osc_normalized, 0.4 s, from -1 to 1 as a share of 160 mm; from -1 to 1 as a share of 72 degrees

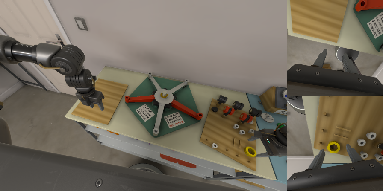R 362 -547 78, 0 0 -100, 100 10 0, 68. L 399 309 203, 0 0 -100, -12 -99 0, 51. Base. Head 9 52. Camera 123 11 710, 61 10 -79, 16 -99 0

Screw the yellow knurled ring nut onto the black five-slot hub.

[-0.016, -0.026, -0.093, 0.004, 0.001, 0.006, -0.24, 0.000, 0.000, 0.000, 0.000, 0.000, 0.000, 0.08, 0.000, 0.000, 0.000, 0.000, 0.000]
